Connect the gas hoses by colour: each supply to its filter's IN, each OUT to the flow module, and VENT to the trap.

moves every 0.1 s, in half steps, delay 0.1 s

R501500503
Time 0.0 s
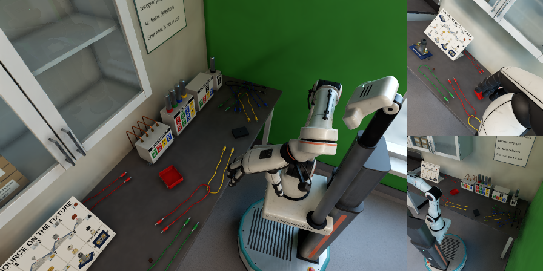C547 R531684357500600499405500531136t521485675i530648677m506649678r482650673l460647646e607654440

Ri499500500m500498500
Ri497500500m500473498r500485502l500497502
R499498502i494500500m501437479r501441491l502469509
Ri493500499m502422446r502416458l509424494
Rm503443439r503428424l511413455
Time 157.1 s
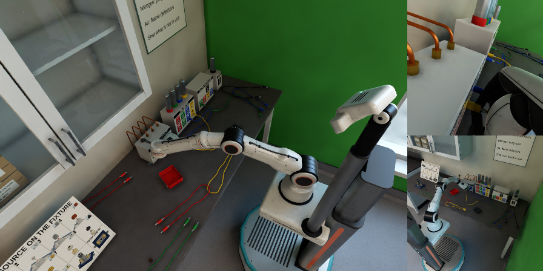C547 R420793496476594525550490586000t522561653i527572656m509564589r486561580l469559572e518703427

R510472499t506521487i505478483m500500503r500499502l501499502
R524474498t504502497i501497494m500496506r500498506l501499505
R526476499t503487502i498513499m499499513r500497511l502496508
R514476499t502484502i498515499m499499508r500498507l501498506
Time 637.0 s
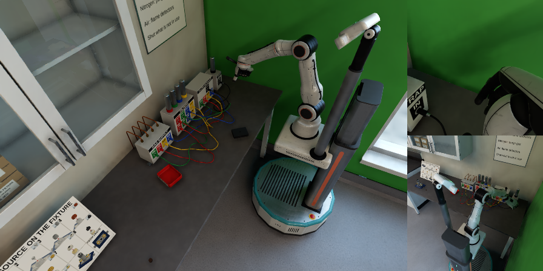C547 R545761636469593519551499586048t522518674i521615676m509562605r486557594l470556584e620653528

R588452446t501482501i500520501
R587452448t502480500i500518500
R583454451t500481499i501517499
R567464460t498486498i501511498
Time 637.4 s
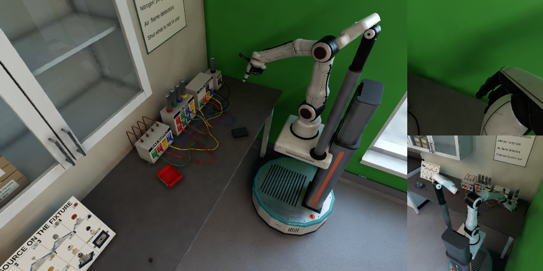C547 R562752625469593519551499586080t523499677i521637678m509562605r486557594l470556584e634650515

R548474472
R524486486
hold
hold
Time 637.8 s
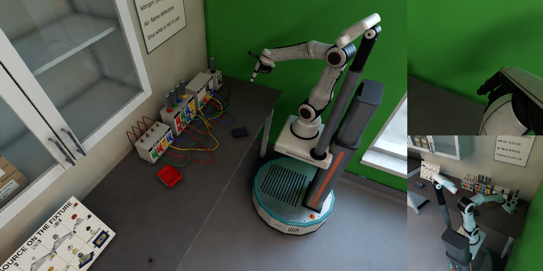C547 R573746619469593519551499586097t522485675i522645677m509562605r486557594l470556584e644650504

R499500502498500499500
hold
hold
hold
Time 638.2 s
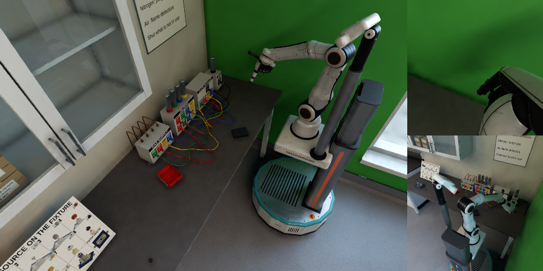C547 R573746619470594518551500586097t521485675i522645677m509562605r486557594l470556584e643650504

hold
hold
R499500502
hold
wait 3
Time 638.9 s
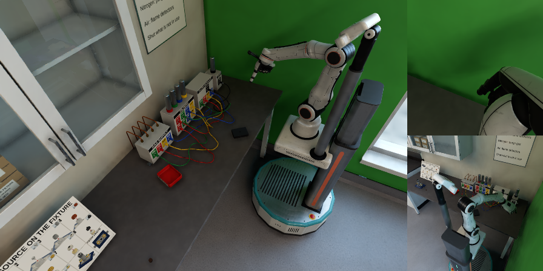C547 R573746619470594518551500586097t521485675i522645677m509562605r486557594l470556584e643650505

hold
hold
hold
hold
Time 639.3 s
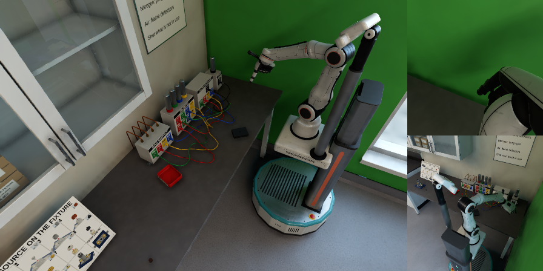C547 R573746619470594518551500586097t521485675i522645677m509562605r486557594l470556584e643650505

hold
hold
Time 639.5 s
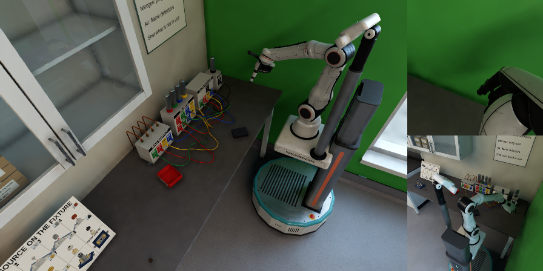C547 R573746619470594518551500586097t521485675i522645677m509562605r486557594l470556584e643650505

hold
hold
hold
hold
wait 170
done
